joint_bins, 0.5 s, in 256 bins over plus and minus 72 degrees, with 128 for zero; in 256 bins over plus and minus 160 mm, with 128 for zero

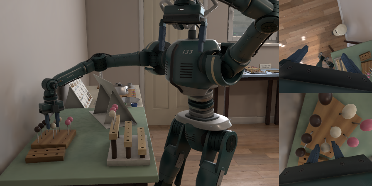R joints 85 47 -105 54 -81 73 -88, 563 -430 95, 0 0 -100, -100 -8 0, 40. L joints 152 50 -124 84 -65 103 -129, 451 352 508, 20 8 -98, 42 -91 1, 110. Torso joints 437. Base. Camera 1102 1010 567, -59 -78 -21, -80 60 -2

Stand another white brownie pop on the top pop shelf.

128 128 128 128 128 128 128 62 128 128 128 128 128 128 128 255 128 128 128 128
